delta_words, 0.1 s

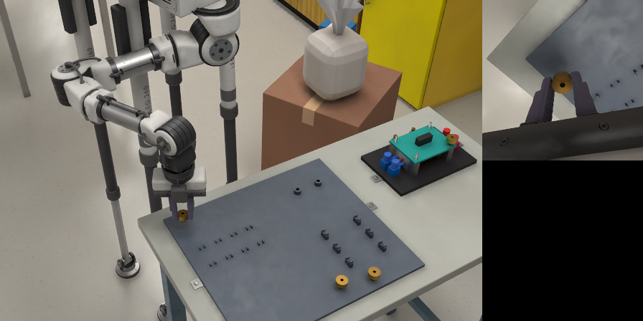R -135 989 940, 0 100 0, 100 0 3, 24. Base. Camera 1038, 0 66 75, 100 0 0

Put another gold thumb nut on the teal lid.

R right 43 up 11 away 20 ccw 9 close 23 B500500500
